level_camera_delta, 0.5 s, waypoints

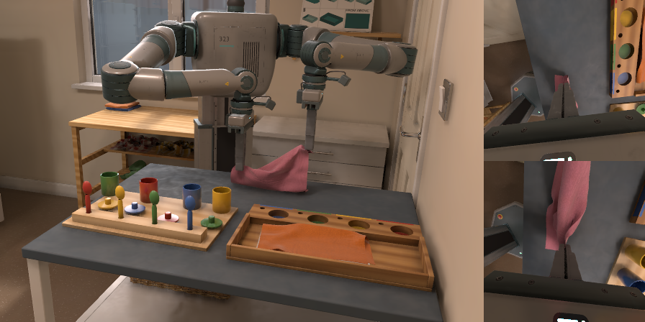R 7 436 1315, 0 100 0, -25 0 -97, 2. L 206 351 1268, 0 100 0, -25 0 -97, 1. Base. Camera 505, 1 30 95, 100 -3 0

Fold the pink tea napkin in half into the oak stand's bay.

R492529465500500500503 L490533462499500500499 B500500500
